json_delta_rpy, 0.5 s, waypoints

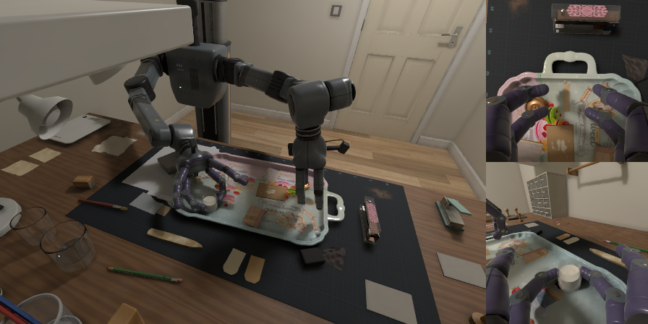R 787 459 45, 64 74 -24, 76 -65 0, 151, tips 22 -99 172, 22 94 173, -22 30 178, -22 -23 174. L 661 716 52, -2 24 -97, 100 7 0, 74, tips 22 53 175, 22 -40 168, -22 -42 171, -22 42 171. Camera 1192 692 506, -76 -27 -59, -35 94 3

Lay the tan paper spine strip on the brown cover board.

{"right": {"position": {"x": 0.1, "y": -0.1, "z": -10.0}, "rotation": {"roll": -0.6, "pitch": -0.1, "yaw": -0.1}, "thumb": {"thumb_x": 0.0, "thumb_y": -0.1, "thumb_z": 0.0}, "index": {"index_x": 0.0, "index_y": 0.1, "index_z": -0.1}, "middle": {"middle_x": 0.0, "middle_y": -44.6, "middle_z": -20.4}, "ring": {"ring_x": 0.0, "ring_y": 37.7, "ring_z": -17.7}}, "left": {"position": {"x": 0.3, "y": 0.6, "z": -0.8}, "rotation": {"roll": 0.0, "pitch": 0.1, "yaw": 0.0}, "grip": 0.20, "thumb": {"thumb_x": 0.0, "thumb_y": -22.7, "thumb_z": -19.5}, "index": {"index_x": 0.0, "index_y": 22.2, "index_z": -11.9}, "middle": {"middle_x": 0.0, "middle_y": 22.2, "middle_z": -14.7}, "ring": {"ring_x": 0.0, "ring_y": -22.2, "ring_z": -14.7}}}
